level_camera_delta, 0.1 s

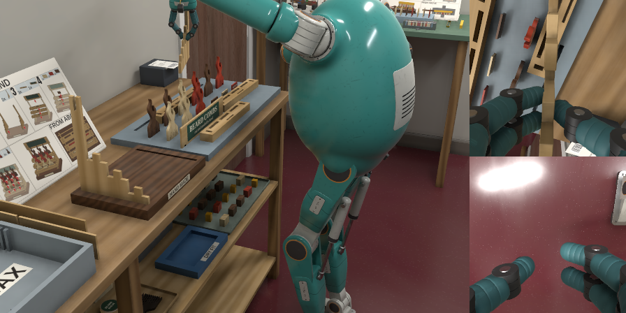R 532 1096 2103, 1 100 2, -54 2 -84, 21, tips 0 -20 146, 12 18 146, -12 18 146. L -171 468 1950, 1 99 15, -100 0 8, 3, tips 0 11 145, 12 -10 146, -12 -9 146. Base. Camera 1586, 0 43 90, 100 1 0

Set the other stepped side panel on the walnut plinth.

R500500500500500500501t500500500i500500500m500500500 L493489449500484499497t500478489i500517492m500517492 B500500500
